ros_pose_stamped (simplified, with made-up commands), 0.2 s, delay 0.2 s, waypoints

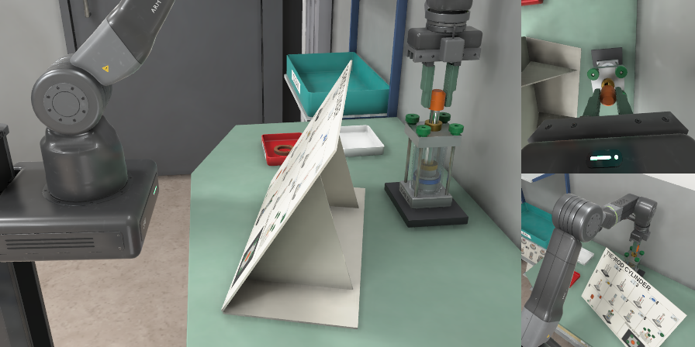R 694 -24 214, 0 0 -100, 100 7 0, 26. Base. Camera 373 -956 531, 1 90 -44, 100 -2 -2
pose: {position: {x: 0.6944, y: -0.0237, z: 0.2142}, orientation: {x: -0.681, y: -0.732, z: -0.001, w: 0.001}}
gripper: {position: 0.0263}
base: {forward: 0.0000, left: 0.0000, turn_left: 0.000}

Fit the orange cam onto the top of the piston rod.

pose: {position: {x: 0.6945, y: -0.0237, z: 0.2135}, orientation: {x: -0.683, y: -0.731, z: -0.001, w: 0.000}}
gripper: {position: 0.0423}
